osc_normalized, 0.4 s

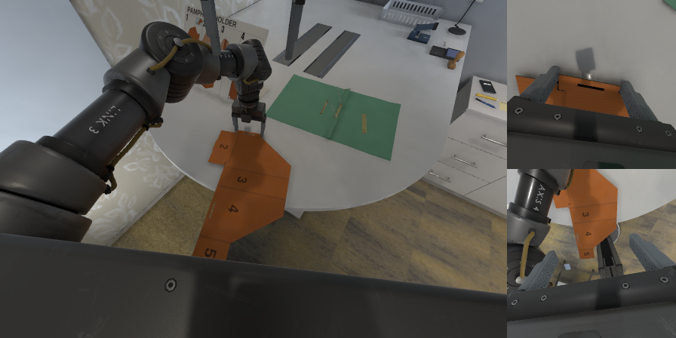R 455 45 1463, 0 0 -100, 0 -100 0, 110. L 650 81 1073, 0 0 -100, -13 -99 0, 94. Base. Head 6 57. Camera 120 7 1620, 54 6 -84, 11 -99 0

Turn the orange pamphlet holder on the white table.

[0.000, 0.000, 0.000, 0.000, 0.000, 0.000, -1.00, -0.013, -0.048, -0.059, 0.005, 0.000, -0.061, -0.64, 0.000, 0.000, 0.000, 0.000, 0.000]
